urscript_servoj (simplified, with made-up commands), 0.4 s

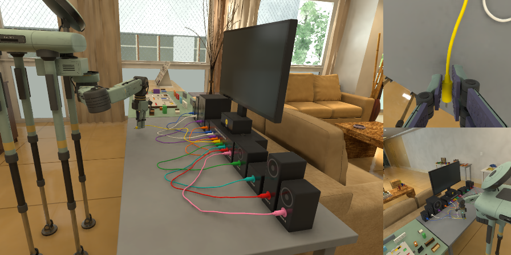R joints 79 93 -79 143 102 -97 -152, 499 -47 58, -5 -4 -100, 60 -80 0, 12. Torso joints 588. Base. Camera 483 -1380 487, 23 92 -32, 97 -23 4
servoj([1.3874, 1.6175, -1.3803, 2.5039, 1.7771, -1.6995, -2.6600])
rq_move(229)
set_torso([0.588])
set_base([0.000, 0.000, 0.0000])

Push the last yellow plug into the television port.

servoj([1.3821, 1.6575, -1.3124, 2.4834, 1.8570, -1.7134, -2.6627])
rq_move(255)
set_torso([0.586])
set_base([0.000, 0.000, 0.0001])
